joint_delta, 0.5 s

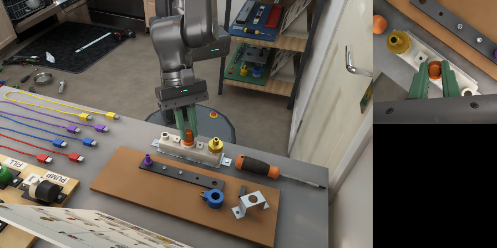R joints 18 48 86 23 23 141, 609 -207 67, 44 2 -90, 3 -100 0, 16. Torso joints 470. Camera 1055 -367 527, -70 24 -67, 33 94 0

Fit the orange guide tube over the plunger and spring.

R501500499500501499515
